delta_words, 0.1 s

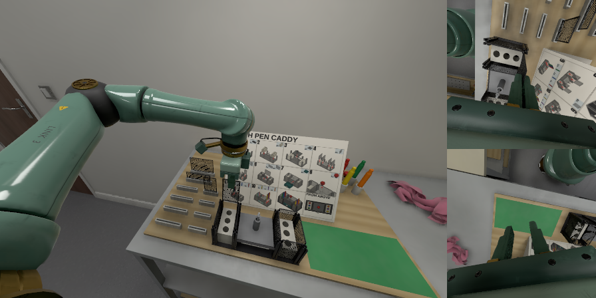R 445 266 118, 0 100 -1, -98 0 -21, 29. L 25 342 320, -1 100 0, 21 0 98, 2. Base. Camera 546, 0 56 83, 100 0 0

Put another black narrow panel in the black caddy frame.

R right 0 L down 10 away 2 tipaway 0 close 2 B500500500
